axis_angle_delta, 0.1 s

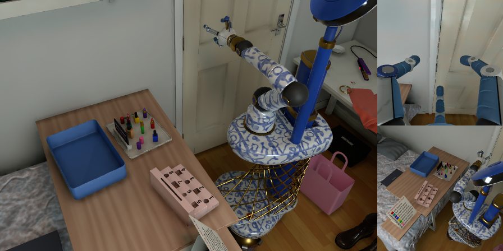R 208 -313 501, 16 -98 -11, -91 -11 -40, 90, tips 0 -54 147, 46 27 147, -46 26 147. Base. Camera 796 1110 1326, -22 -69 -69, -95 30 2

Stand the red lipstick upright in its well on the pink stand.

position: 0.2 -0.3 0.0; rotation: 0.56 0.57 0.60 1.2; gripper: 9.0; thumb: 0.0 -0.1 0.0; index: 0.0 0.0 0.0; middle: 0.0 0.0 0.0
base: 0.0 0.0 0.0
